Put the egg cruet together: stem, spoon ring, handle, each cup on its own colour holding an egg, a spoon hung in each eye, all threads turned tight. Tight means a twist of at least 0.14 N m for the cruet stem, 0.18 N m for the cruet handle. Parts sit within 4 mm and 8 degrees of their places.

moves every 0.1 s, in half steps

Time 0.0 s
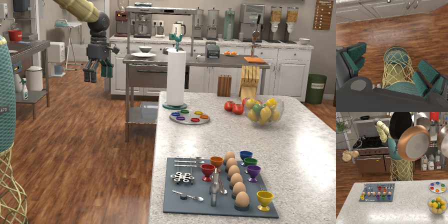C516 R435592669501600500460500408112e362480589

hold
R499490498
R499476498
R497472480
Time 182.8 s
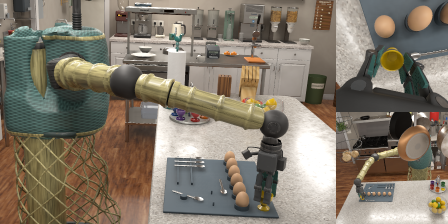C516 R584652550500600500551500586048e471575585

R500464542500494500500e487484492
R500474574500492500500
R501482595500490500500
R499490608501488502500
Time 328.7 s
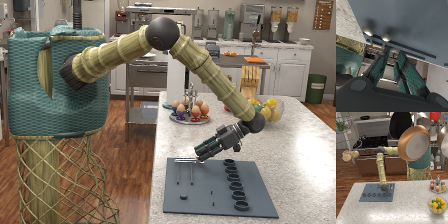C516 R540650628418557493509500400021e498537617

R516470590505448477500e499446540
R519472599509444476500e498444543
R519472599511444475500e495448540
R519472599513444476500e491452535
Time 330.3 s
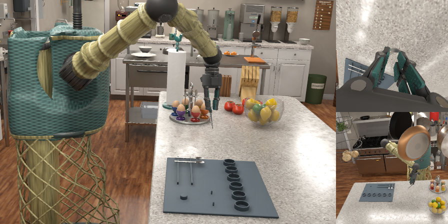C516 R557626714505598480598500522021e497517634

R519472604527442510500e528534503
R519474604525442512500e536540511
R518474602524444515500e543542519
R518472602523444518500e548544530
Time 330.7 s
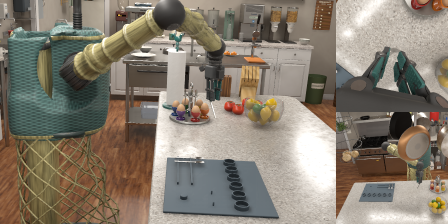C516 R561619736500600499579500561021e504524638

R518472602522444520500e553546543
R518474602518444521500e556548557
R515474600516444522500e558548571
R510474602513444525500e557546586
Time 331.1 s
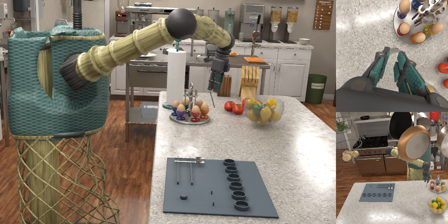C516 R564613758483598508546500589021e516534650

R501472601511444526500e553540600
R486474602509444526500e548538610
R476474601505446526500e540534615
R465474596500446525500e531530622
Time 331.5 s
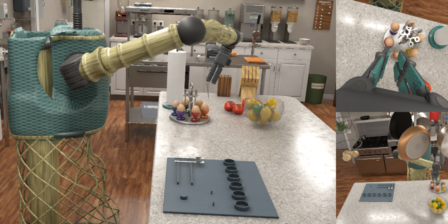C516 R562607780462593503506500600021e526541673

R460476592500448523500e523524623
R463482578498458520500e514518609
R471492558497468516500e509520588
R482508534498480511500
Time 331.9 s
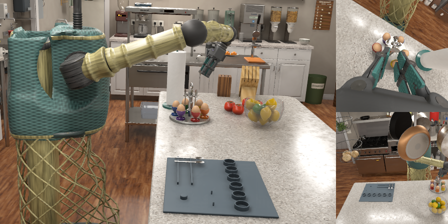C516 R554603797451586487473499596021e530545697

R493522515
R498518505501498502500
hold
hold
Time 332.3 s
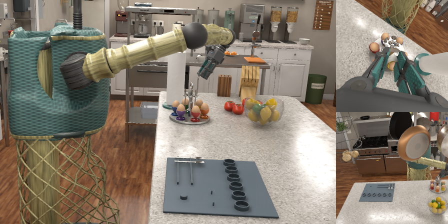C516 R553606799450585485469499595021e530548700

hold
hold
hold
R499500498
hold
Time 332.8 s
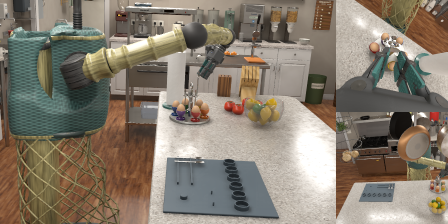C516 R553606799450585485470499595021e530548700

R499500498
hold
hold
hold
R496502499503498501500
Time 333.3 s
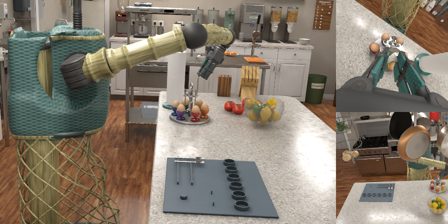C516 R553606799450585485469499595021e530548699

R494506500505496502500
R496506499
R497504499
R498504501
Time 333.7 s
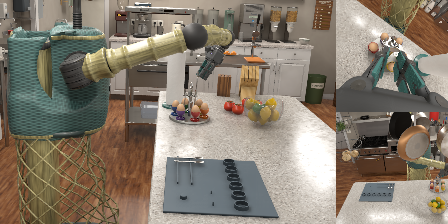C516 R552608798449585486468497595021e531549698

R498506501
R500510500
R500514500
hold
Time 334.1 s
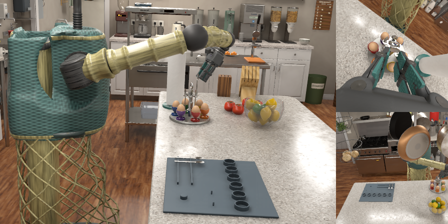C516 R552610799449585486468497595021e531550698

R500502500500498500500
hold
R498500501500500500500
R498504501
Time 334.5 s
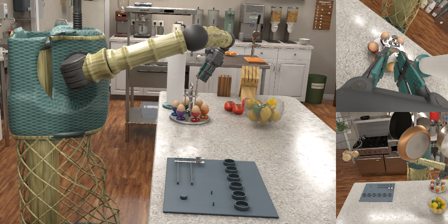C516 R552610799449585486467496595021e531550698

R500522500
R500546500
R500570500e512538498
R500580500e513544500
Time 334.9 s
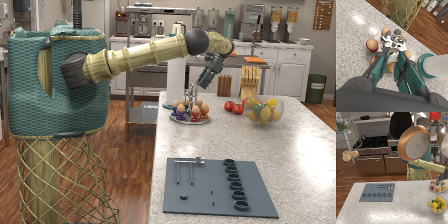C516 R552622799449585486468496595021e533554698

R498568501
R498540501
R498516501
hold
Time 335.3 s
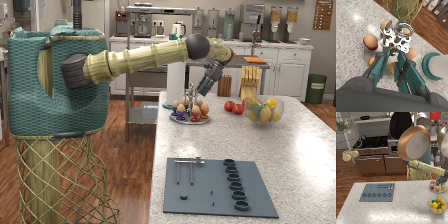C516 R552629799449585486468497595021e534559699

R500502500
hold
R500502500500500500510
R500502500500500500507
hold
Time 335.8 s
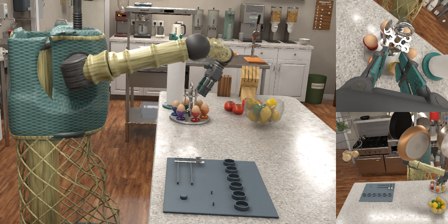C516 R552630799448584485468496595028e534560699

hold
hold
hold
hold
R505482502
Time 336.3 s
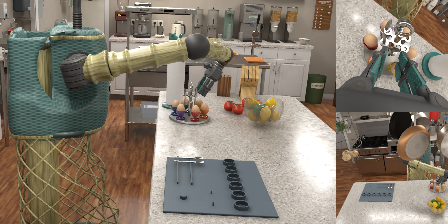C516 R552630799449584486468496595028e534560699

R511464501501502497500
R515452488502510493500
R513454470503522490500
R508474442503536484500e488464403
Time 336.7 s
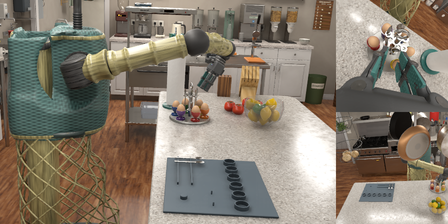C516 R555621796451587491475497597028e532553694

R500496420503548478500e479460370
R494510409501554472500e467454359
R492510408498556471500e457452367
R493512405497558472500
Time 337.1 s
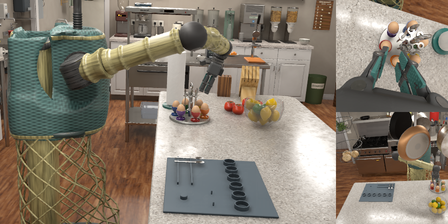C516 R554622778469595507513497599028e526544666

R495512405493558475500
R494512403490558476500
R492512403485558475500e442442431
R493510405481556477500e446444447
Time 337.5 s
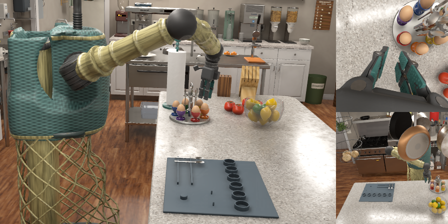C516 R553625757492599509553497584028e513532646

R495512405480556479500e448442465
R493512405479556482500e451442481
R492512403475558483500e457444492
R492510403472558486500e463450504
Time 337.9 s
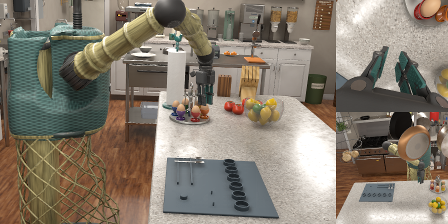C516 R551628735507600495584497555028e503520640

R492512403471558489500e471456514
R492512403470558491500e479462520
R493510401468558494500e487466524
R492510401468558498500e494476525
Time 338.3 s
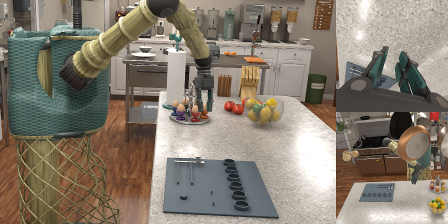C516 R550631714507596471599497514028e497512641

R490512404469558502500e500484525
R490512404468558505500e504492524
R492510403469558508500e508500518
R490510404470558512500e515508512
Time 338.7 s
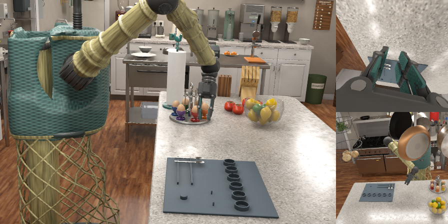C516 R547634693487587453596499471028e497510644

R491510406471558514500e517514507
R491510406474558515500e519522500
R489510406475558519500e520528491
R489510406478558522500e520534485
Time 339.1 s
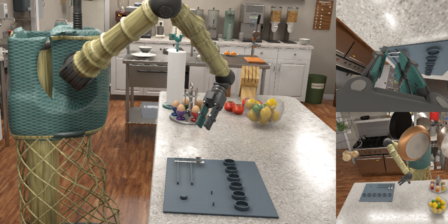C516 R545636672456575451575500434028e500514643

R489510406479558524500e520542478
R491512406481558525500e519548468
R492510408486558526500e515550463
R490510408488558527500e512556456
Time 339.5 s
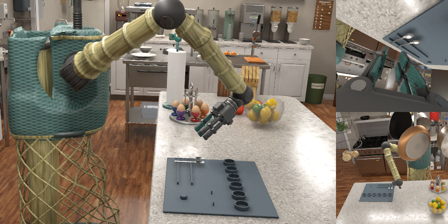C516 R543638651426559469539500408028e503524635

R489512411491556529500e510558456
R490512421496550525500e518544483
R493514437498540520500e518534496
R497520465498524513500
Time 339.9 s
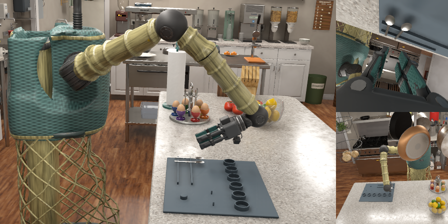C516 R541641634410543498502500400028e506533630

R497528486498510507500
R499520496
R500506500500500500500
R499498503
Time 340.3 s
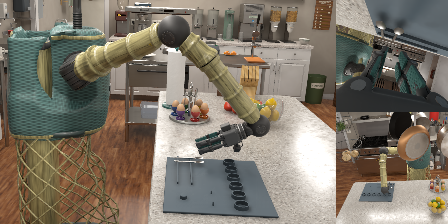C516 R540646632409540502497500400028e508538629

hold
hold
hold
R501498502
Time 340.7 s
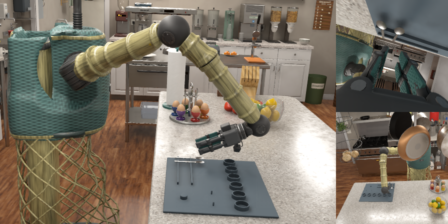C516 R540645632409541502497500400028e508538629

R501498504
hold
hold
hold
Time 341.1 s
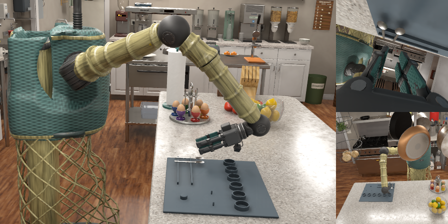C516 R541645632409541502497500400028e508538629

R498512501
R498526501
R498540501
R498546501
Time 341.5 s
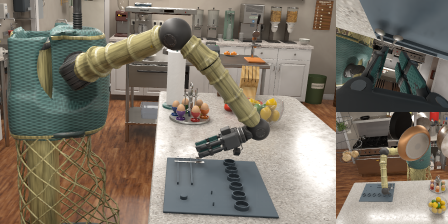C516 R540651632409541502497500400028e510541630

R498538501
R498524501
R499510503
hold
